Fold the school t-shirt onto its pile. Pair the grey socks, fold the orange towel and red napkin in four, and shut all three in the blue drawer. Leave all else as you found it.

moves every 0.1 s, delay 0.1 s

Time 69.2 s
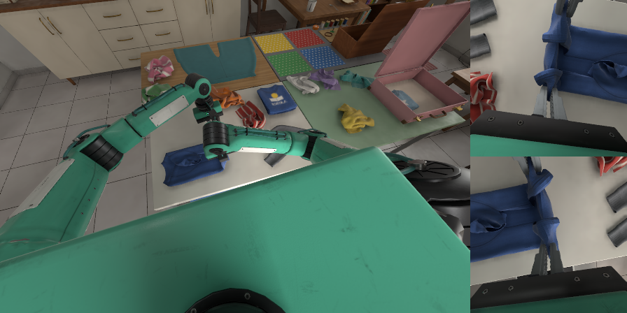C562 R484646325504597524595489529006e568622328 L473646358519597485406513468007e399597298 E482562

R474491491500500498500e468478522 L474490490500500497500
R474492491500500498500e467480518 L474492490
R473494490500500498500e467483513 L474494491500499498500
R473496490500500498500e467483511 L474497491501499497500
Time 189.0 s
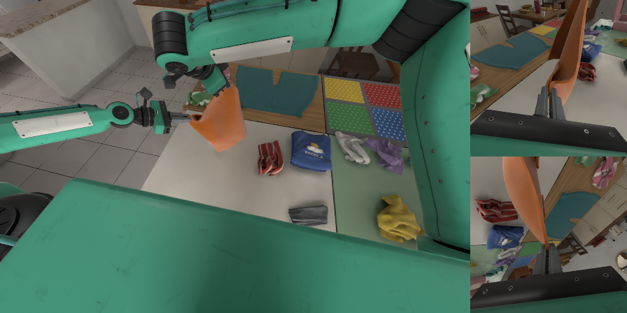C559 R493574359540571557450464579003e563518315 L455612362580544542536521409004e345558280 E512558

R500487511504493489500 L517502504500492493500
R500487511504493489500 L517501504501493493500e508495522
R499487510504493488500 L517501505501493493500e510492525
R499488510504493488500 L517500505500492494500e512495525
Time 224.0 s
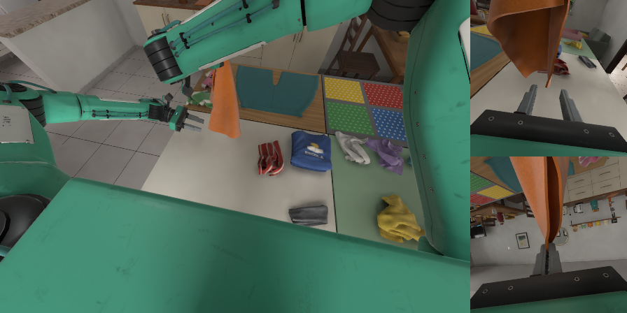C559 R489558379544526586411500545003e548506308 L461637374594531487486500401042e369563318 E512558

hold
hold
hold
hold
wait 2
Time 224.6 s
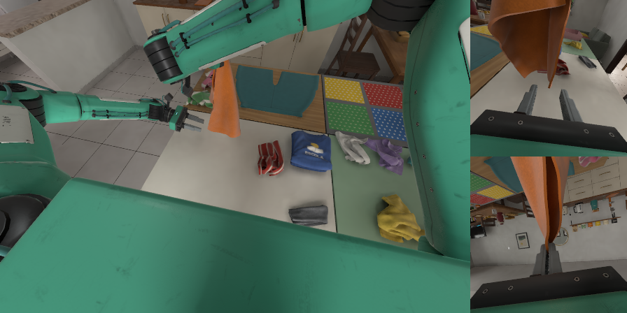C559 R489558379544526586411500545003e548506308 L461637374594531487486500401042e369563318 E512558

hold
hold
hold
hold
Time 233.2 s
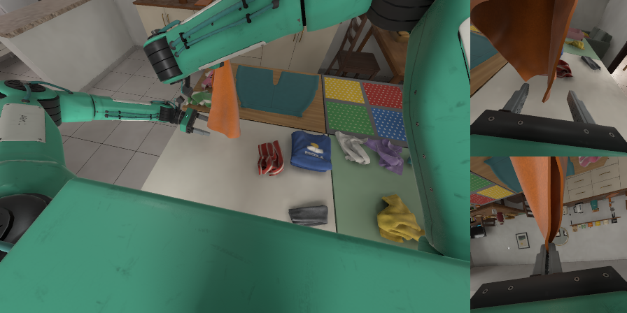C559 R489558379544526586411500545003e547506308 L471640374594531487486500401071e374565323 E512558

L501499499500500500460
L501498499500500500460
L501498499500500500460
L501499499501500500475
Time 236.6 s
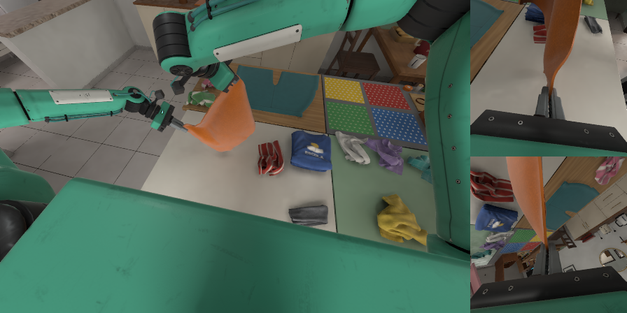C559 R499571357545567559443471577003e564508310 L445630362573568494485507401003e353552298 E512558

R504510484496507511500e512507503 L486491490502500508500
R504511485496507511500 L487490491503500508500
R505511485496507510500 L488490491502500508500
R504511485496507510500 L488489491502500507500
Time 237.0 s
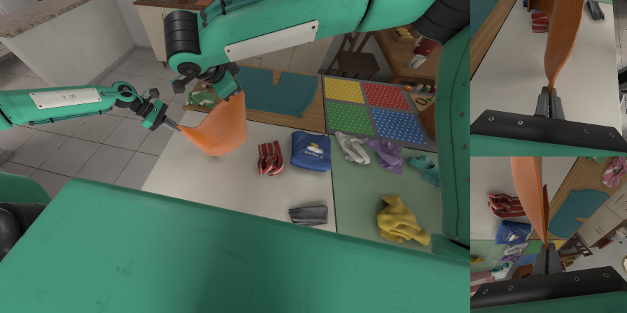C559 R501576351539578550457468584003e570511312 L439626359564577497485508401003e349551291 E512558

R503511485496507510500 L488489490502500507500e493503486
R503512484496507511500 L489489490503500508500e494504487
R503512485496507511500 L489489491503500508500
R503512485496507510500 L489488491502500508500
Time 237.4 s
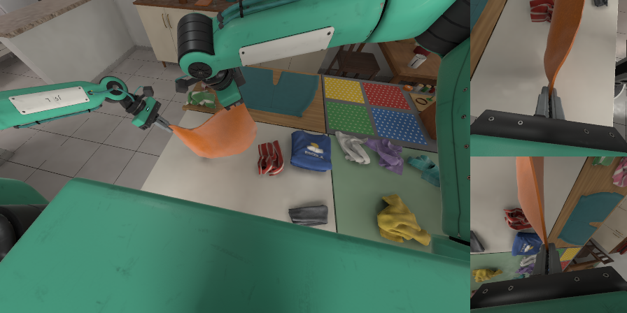C559 R502581345532585542469468589003e575515313 L434622355556583499484509402003e347552286 E512558

R503513485496507510500 L489488490502500508500
R502512485496507510500 L490488491503500508500
R502512485496507510500 L491488491503501508500
R501513485496507511500 L491487490502501508500
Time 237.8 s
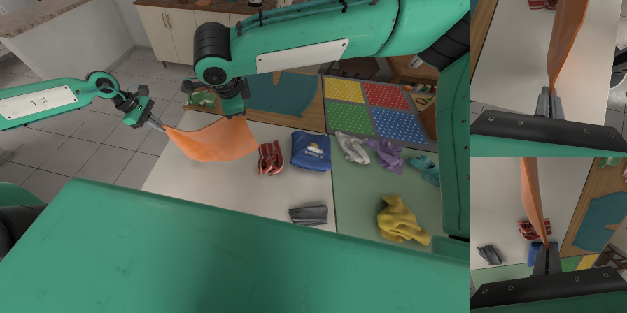C559 R503587338521592533486470594003e584522314 L428617351544590503483511402003e344553279 E512558

R501514485496507511500 L491487490502500508500
R500513485496507510500e515523503 L492487490502500508500
R500513486496507510500 L492488490502500508500
R500514486496507510500 L492487491503500507500
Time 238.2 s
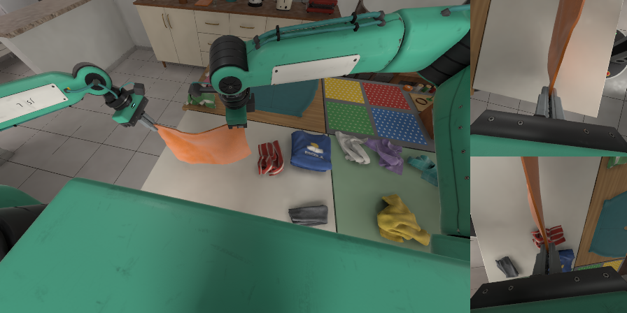C559 R502594332509596525500475597003e591532315 L424612347533594505481512403003e343554275 E512558

R499514486496507511500 L493486490503500507500
R498514485496507510500 L493487490502500508500
R499512487496506509500 L494488491502500507500
R499510490497505508500 L496490493502500506500
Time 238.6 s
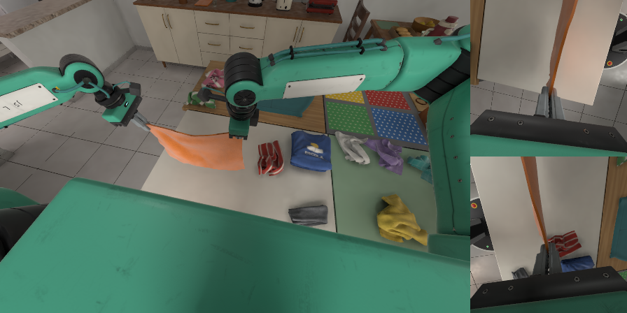C559 R501600327497598519514482597003e597540314 L420606344522597509480514403003e342555273 E512558

R499507492498504506500 L497493494501500504500
R500505494499503503500 L499494495501500503500
R500502497499501502500
hold
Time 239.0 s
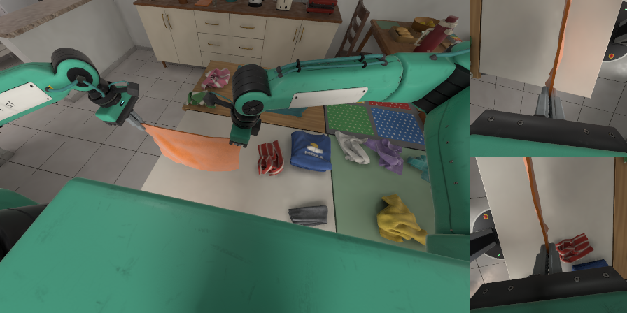C559 R501604324490598517520486597003e599543314 L419604342517598511480514403003e342555272 E512558

hold
hold
hold
R501499498
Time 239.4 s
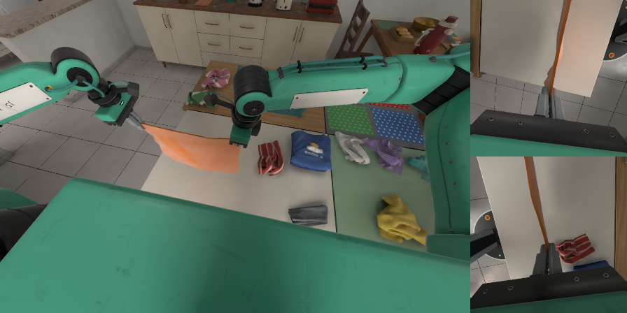C559 R501604324489598516520486597003e600543314 L419604342517598511480514403003e342555272 E512558

hold
hold
hold
hold
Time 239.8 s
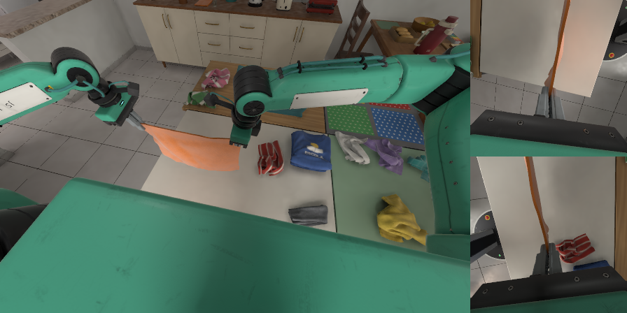C559 R501604324489598516520486597003e600543314 L419604342517598511480514403003e342555272 E512558

hold
hold
hold
hold
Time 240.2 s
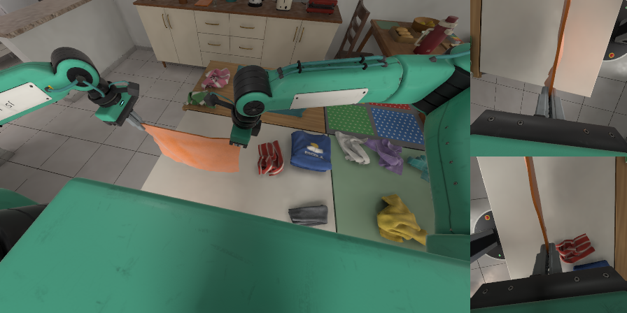C559 R501604324489598516520486597003e600543314 L419604342517598511480514403003e342555272 E512558

hold
hold
hold
hold
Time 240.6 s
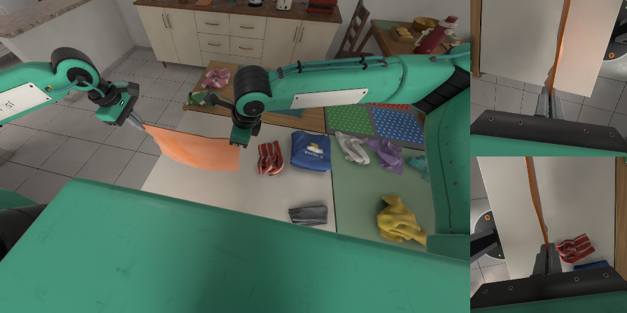C559 R501604324489598516520486597003e600543314 L419604342517598511480514403003e342555272 E512558

hold
hold
hold
R501503499 L500502499
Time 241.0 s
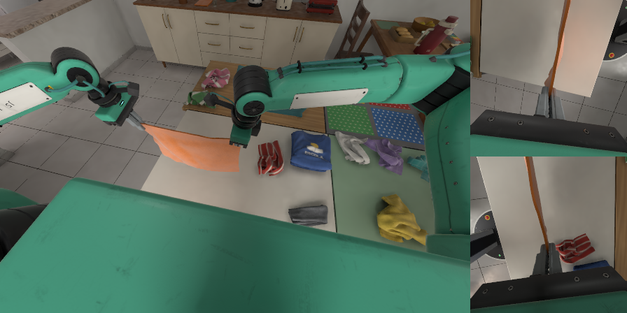C559 R501604324489598516520486597003e600543314 L419604342517598511480514403003e342555272 E512558

R501507499 L500506499
R501511499499501500500 L501510499499500500500
R501514500 L501513500498500501500
R501518502498500501500 L501516502498500501500
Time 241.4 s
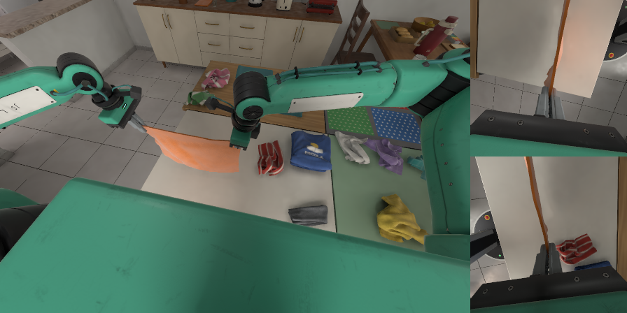C559 R501609325490598515521487597003e600547314 L419609342516598509480512403003e342555273 E512558

R502519505497500501500 L502518504498500501500
R503515511497501501500 L503515510498500501500
R505509517498501501500 L505509517498500500500
R506505520498500501500e502503499 L506505520498500500500
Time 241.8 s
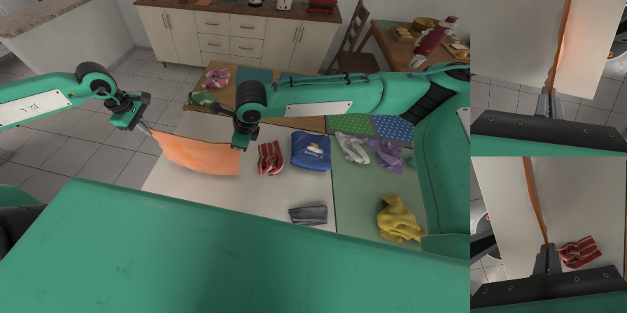C559 R502615330489599511521491597003e601552314 L420615347515599505480508402003e345553280 E512558

R506504520498500501500 L506503520498500501500
R505504520498500500500 L505503520498500501500
R505506520498500500500 L505505520498500500500e512489524
R505507520498500501500 L505508520498501500500e512491524
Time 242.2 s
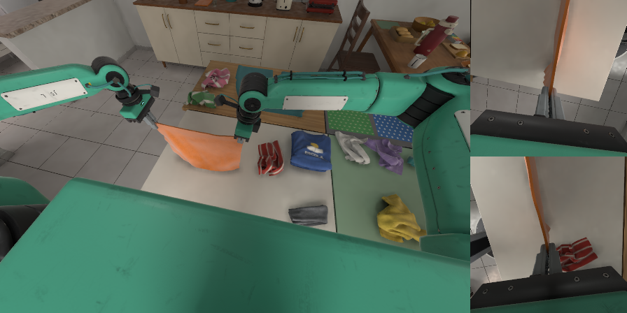C559 R504618339488599508521495598003e601553314 L422618356515599501480504402003e349548290 E512558

R506509519 L505508520e514494525
R506511518499500500500 L506510517498500501500
R505512517498500500500 L505511517
R505512517498500501500 L504512517499500500500
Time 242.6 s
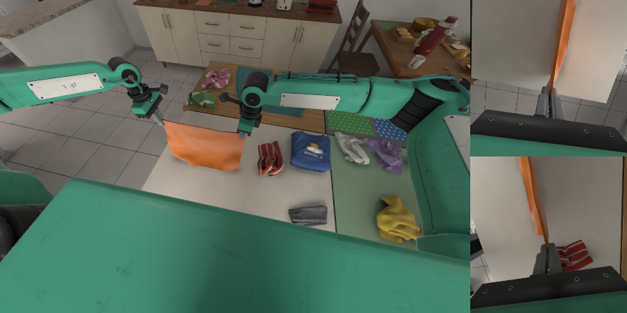C559 R506623347488599505521497598003e601557314 L424623364514599499479502402003e353547298 E512558

R505512517 L504512517499500500500
R505513517 L505513517
R505513517500500500500 L505514516500500501500
R505514516 L505514516
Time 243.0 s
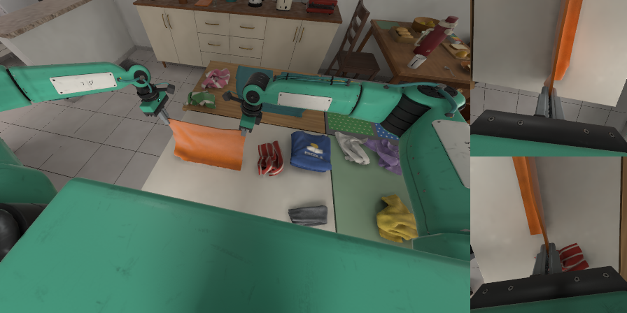C559 R508630356487599503521499598003e599562314 L425630373514599497479500402003e359548307 E512558

R505515515 L504514516500500500500
R504515515 L504514515
R504516515 L504515515
R504516514 L504516514e516502517
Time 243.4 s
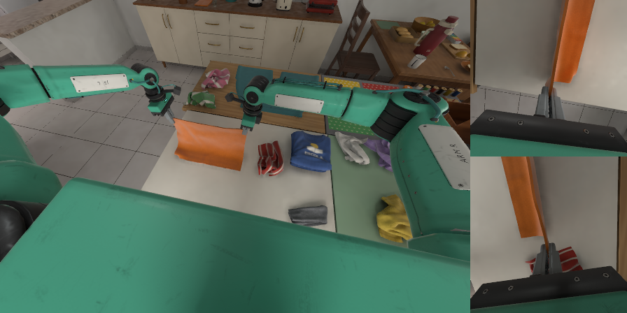C559 R509637363487599503521500598003e596567315 L427637381514599497479500402003e365550314 E512558

R505516513e492508502 L504516513e517503517
R504514511 L504513511e513507514
R502511509 L503511508
R502510505 L502509505
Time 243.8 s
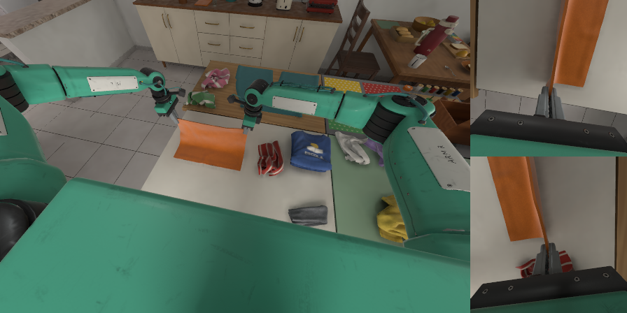C559 R510644369487599503521500598003e593570315 L428644386514599497479500402003e369552319 E512558

R502506504 L501506504
hold
hold
hold
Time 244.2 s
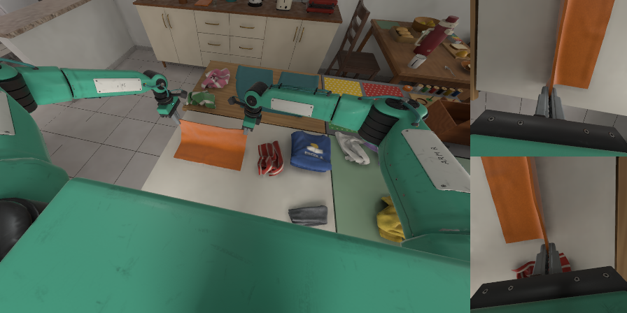C559 R510646370487599504521499598003e593571315 L428646387514599497479500402003e371552320 E512558

hold
R501499499
L501499499
hold
hold
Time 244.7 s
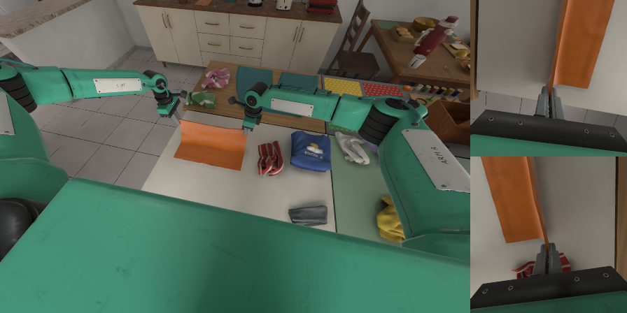C559 R511646370487599504521499598003e593571315 L428646388514599497479500402003e371552320 E512558

hold
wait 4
Le502504502
Re498501501 Le499515499
Le497524496
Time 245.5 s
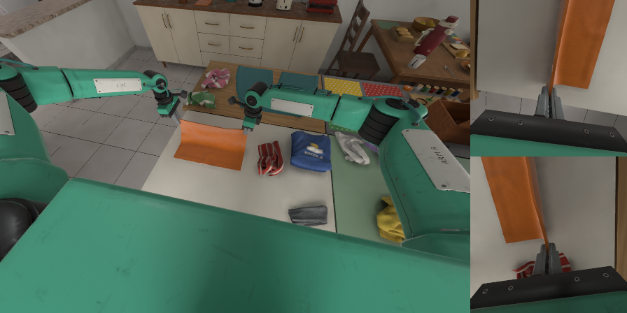C559 R511646370487599504521499598003e593571315 L428646388514599497479500402003e371553320 E512558

Le496526495
Le497525495
Le499525496
Le500525496
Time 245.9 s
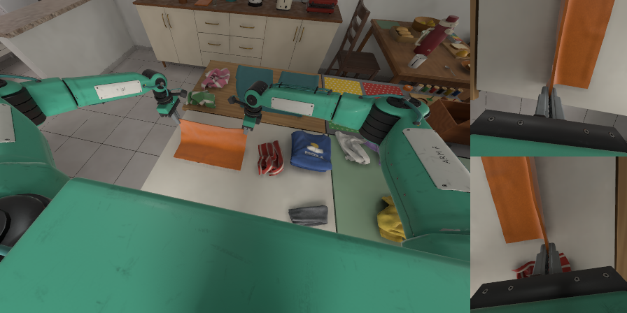C559 R511645370487599504521499598003e593570316 L428645388514599497479500402003e368565317 E512558

Le501525496
Le503526497
Le504524498
L501499499e505524498
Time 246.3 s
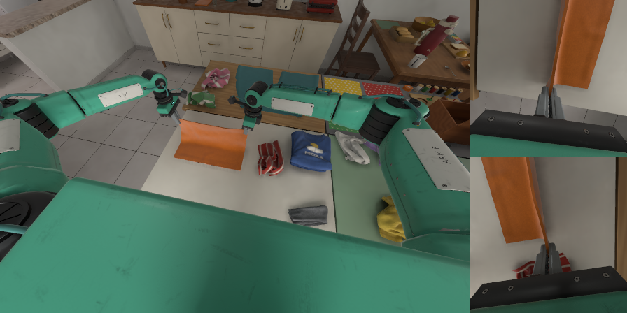C559 R511645370487599504521499598003e593570316 L428645387514599497479500402003e367576314 E512558

Le506526497
Le507527497
Le508527497
L501498499e510528497
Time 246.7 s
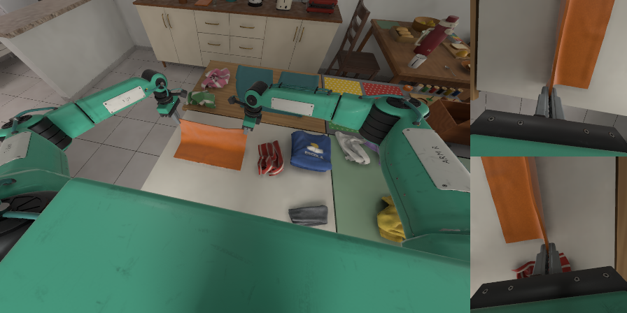C559 R511645370487599504521499598003e593570316 L428645388514599497479500402003e369587311 E512558

Le512528497
Le514529497
L500499499e516529497
Le518530497
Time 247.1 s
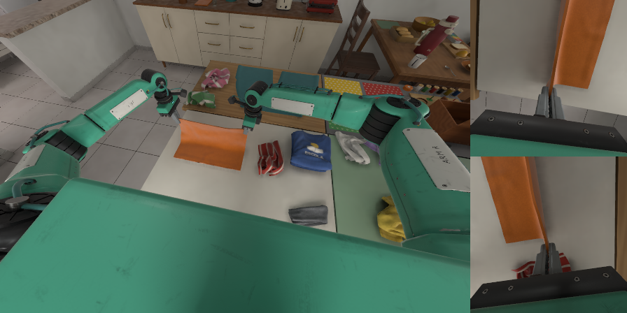C559 R511645370487599504521499598003e593570316 L429645388514599497479500402003e372596310 E512558

Le520530497
Le522529498
Le524528498
Le527528498
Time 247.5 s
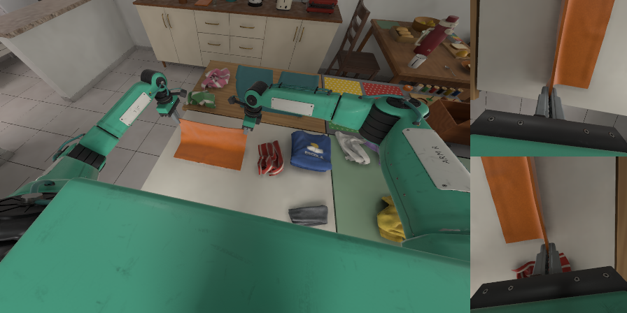C559 R511645370487599504521499598003e593570316 L428645388514599497479500402003e380609307 E512558

Le529526499
Le531524500
L500499499e525519500
R500499497501501499500 L500499498502500501500e509508498
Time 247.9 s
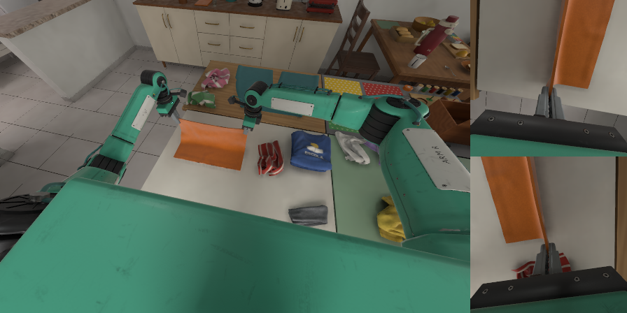C559 R510645370487599504521499598003e593570316 L428645388514599497479500402003e394623306 E512558

R499499496503501499500 L500498497504500500500e495500495
R498499495506500498500 L499499496506501499500e488498492
R498500492507500497500 L498500495508501499500e484499488
R498500491508501497500 L499500493509500499500e481499484
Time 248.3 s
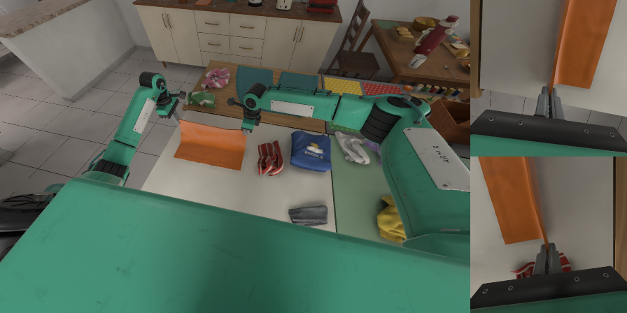C559 R510646369489599508521494598003e593569316 L428646387514599502479505402003e391623303 E512558

R498501489509501497500 L499501491510500499500
R497502488510501497500 L498502490511501499500
R497503487511501496500 L498503488511501499500
R497504485511501496500 L498504486511500499500
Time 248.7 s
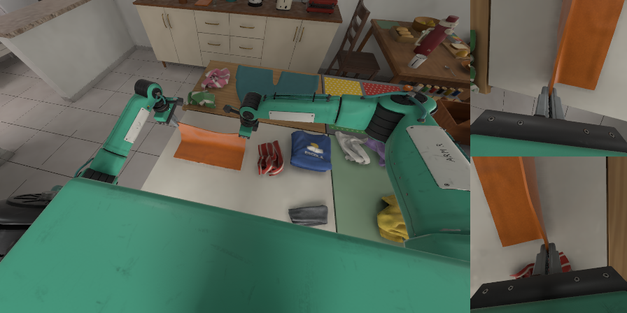C559 R508647365494597524522478595003e594567316 L427647383516597519478522405003e382625291 E512558

R497506483510501497500 L497506485511499499500
R497508483509500497500 L497508484511499499500
R498509483509500496500 L498509483510500499500
R498510484509501497500 L498509483509500499500
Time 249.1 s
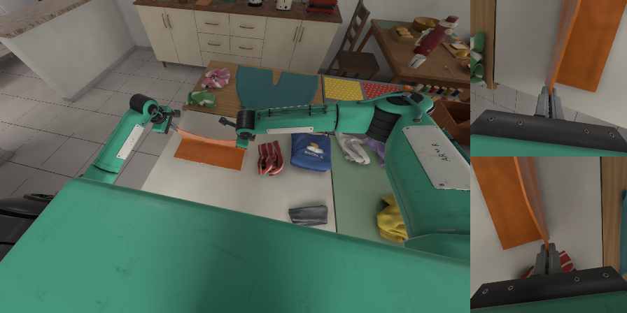C559 R507649359499593537521464591003e593568316 L426650378517593533479536409003e378627280 E512558

R497511484509501497500 L497510484509499499500
R497512484508500496500 L497512484509499499500
R498512485508501496500 L498513485509499499500
R498514486509501497500 L498513487510499499500
